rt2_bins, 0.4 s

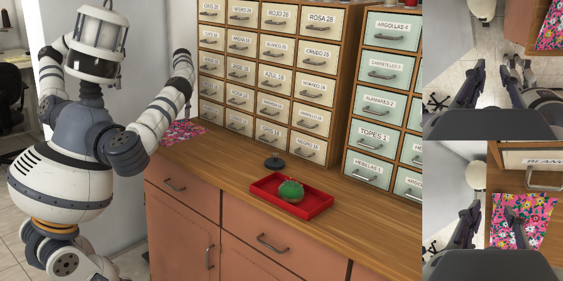R 510 126 921, 13 20 -97, 6 -98 -20, 48. L 320 300 1030, 0 0 -100, 0 -100 0, 30. Camera -454 -1087 1462, 62 67 -40, 73 -68 0

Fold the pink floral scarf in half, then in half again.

0 128 129 128 128 130 127 147 128 128 128 128 128 128 192
